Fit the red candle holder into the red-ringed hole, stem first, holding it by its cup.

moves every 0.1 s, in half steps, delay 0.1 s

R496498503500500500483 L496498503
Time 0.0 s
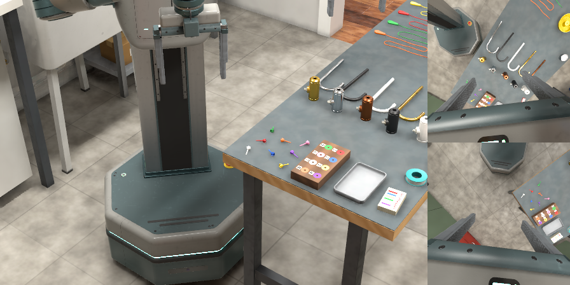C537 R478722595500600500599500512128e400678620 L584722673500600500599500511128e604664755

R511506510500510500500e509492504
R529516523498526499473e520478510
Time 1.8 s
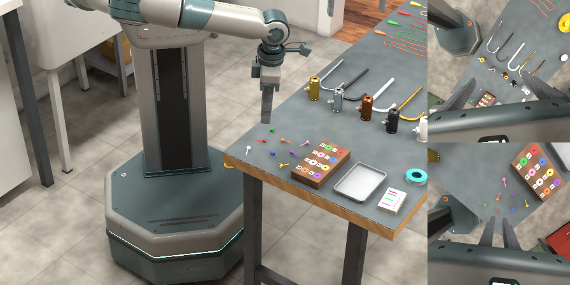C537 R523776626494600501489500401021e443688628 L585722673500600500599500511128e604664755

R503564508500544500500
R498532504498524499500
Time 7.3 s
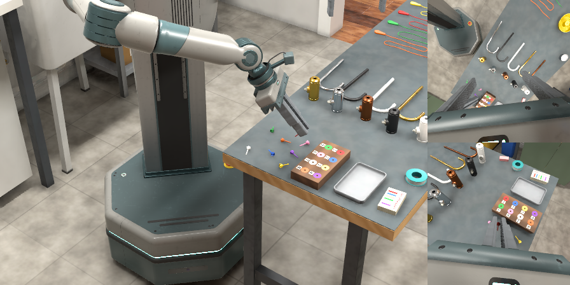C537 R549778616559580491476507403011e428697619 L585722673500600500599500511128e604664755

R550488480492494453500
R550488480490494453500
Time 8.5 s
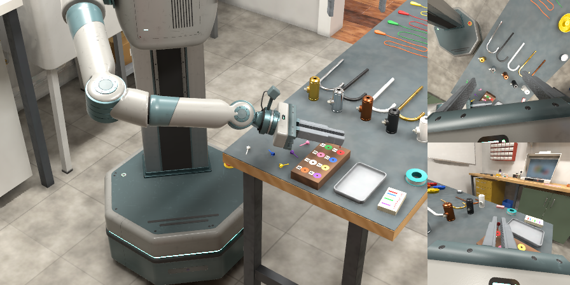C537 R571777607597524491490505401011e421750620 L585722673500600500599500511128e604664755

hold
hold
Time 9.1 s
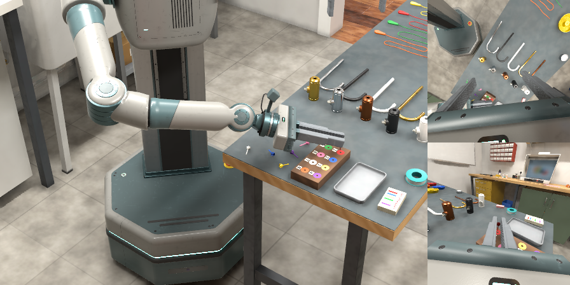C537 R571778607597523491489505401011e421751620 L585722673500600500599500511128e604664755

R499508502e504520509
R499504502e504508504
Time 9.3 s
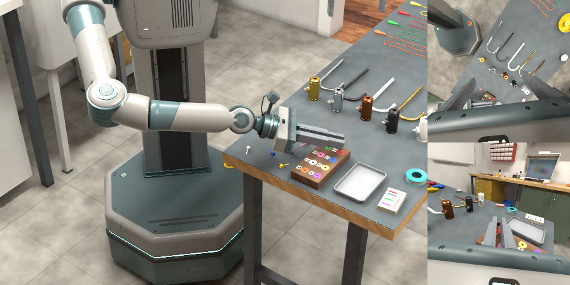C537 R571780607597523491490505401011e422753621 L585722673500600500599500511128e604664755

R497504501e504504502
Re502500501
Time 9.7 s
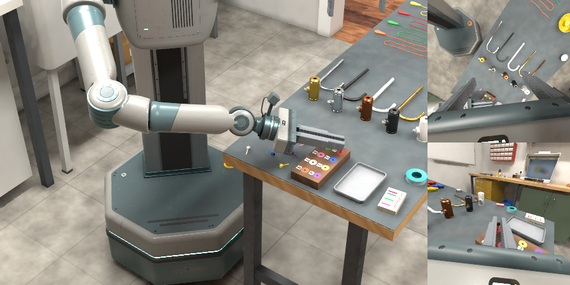C537 R571780606597523491490505401011e422755622 L585722673500600500599500511128e604664755

hold
R499506502
R499512502
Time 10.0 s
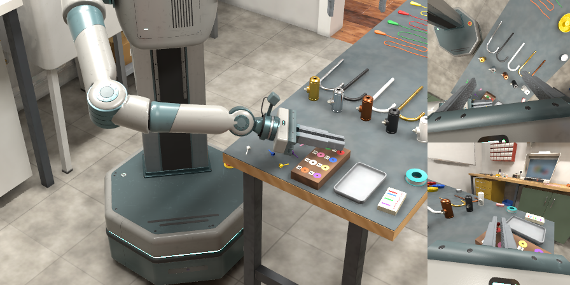C537 R571780606597523491490505401011e422755622 L585722673500600500599500511128e604664755

R498516504
R496514503
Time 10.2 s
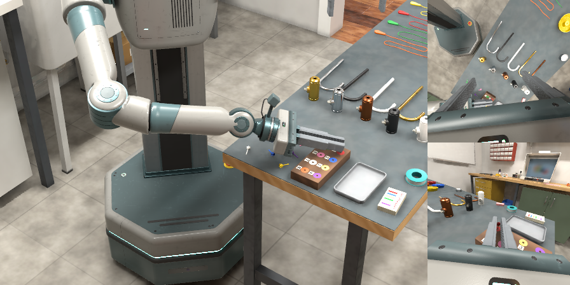C537 R571782606597523491490505401011e422755622 L585722673500600500599500511128e604664755

R496510503
R497508501498500499506
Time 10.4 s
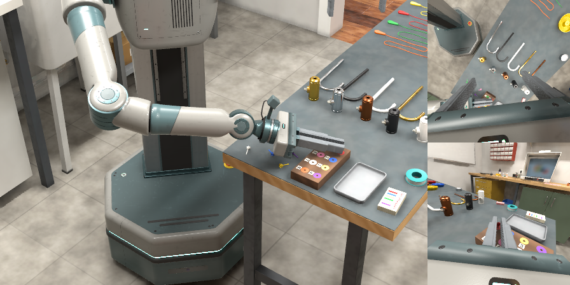C537 R571783607597523491490505401011e422757622 L585722673500600500599500511128e604664755

hold
hold
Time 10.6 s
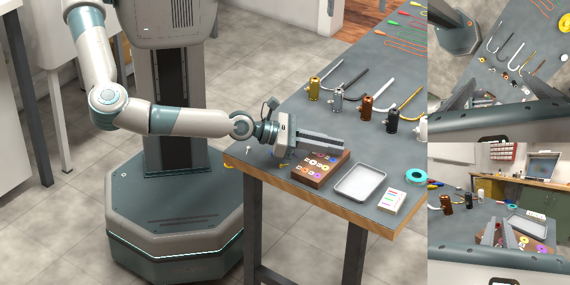C537 R571784606597523491490505401017e422757623 L585722673500600500599500511128e604664755

hold
hold
R496484503500500500507
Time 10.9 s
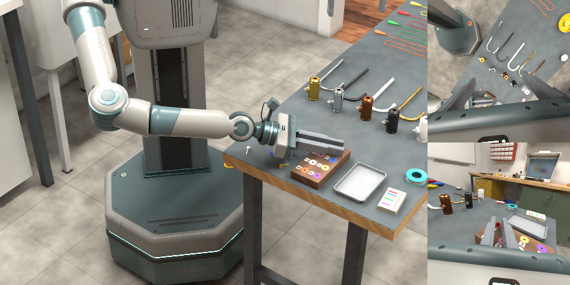C537 R571784606597523491490504401017e422758623 L585722673500600500599500511128e604664755

R494466504500500500540
R485438504500500500540e487462482
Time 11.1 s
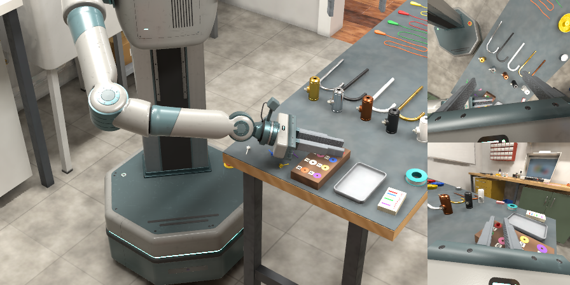C537 R571784607597523491490504401024e422758623 L585722673500600500599500511128e604664755

R473418504500500500540e474450476
R455406504500500500540e456446471
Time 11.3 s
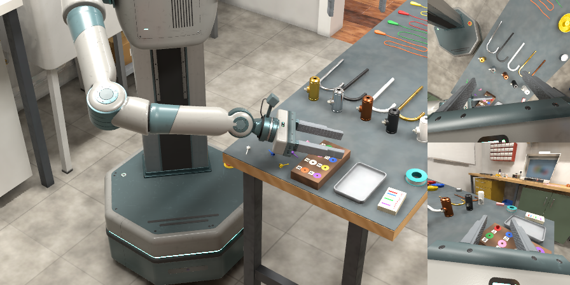C537 R571780607597523491490504401064e421756622 L585722673500600500599500511128e604664755

R443410507500500500536e445450472
R440426508
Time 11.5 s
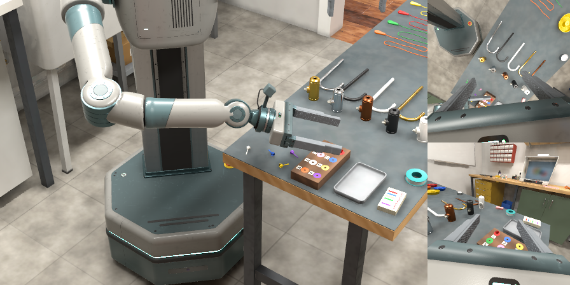C537 R568773607597523491489504401104e417751619 L585722673500600500599500511128e604664755

R447444507
R466468505
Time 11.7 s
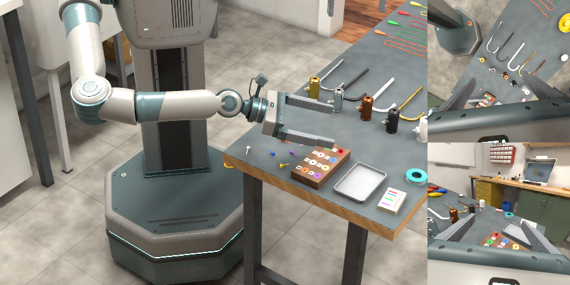C537 R562766607597523490489504401128e412748617 L584722673500600500599500511128e604664755

hold
hold
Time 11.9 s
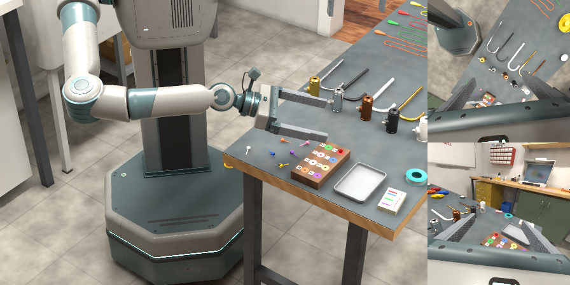C537 R559762608597523490489504401128e408746616 L584722673500600500599500511128e604664755

hold
hold
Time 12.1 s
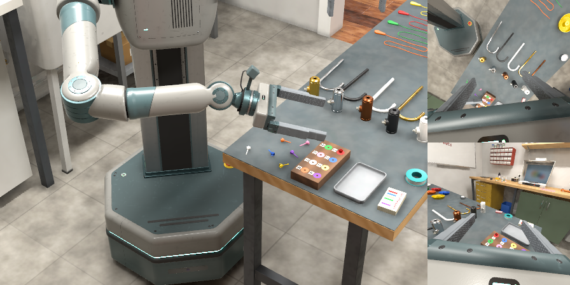C537 R558762608597523491489504401128e408746616 L585722673500600500599500511128e604664755

hold
hold
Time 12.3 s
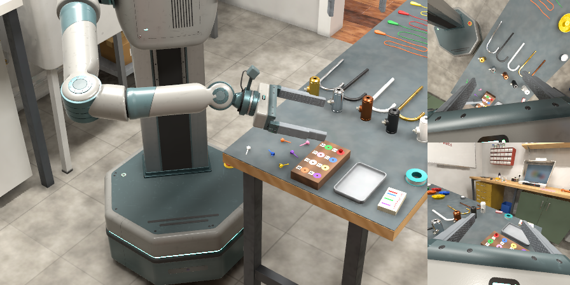C537 R559762608597523491489504401128e408746616 L585722673500600500599500512128e604664755

hold
hold
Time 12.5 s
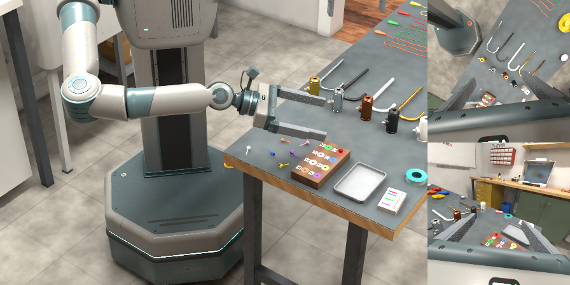C537 R558762608597523491489504401128e408746616 L585722673500600500599500511128e604664755

hold
hold
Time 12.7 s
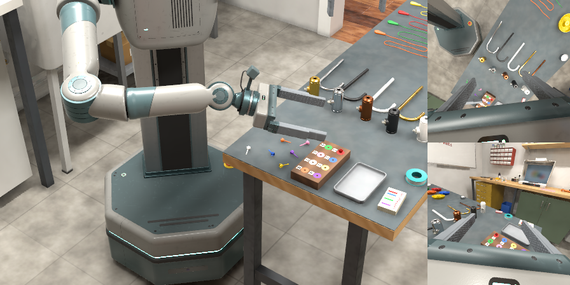C537 R558762608597523491489504401128e408746616 L585722673500600500599500511128e604664755

hold
hold
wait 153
done
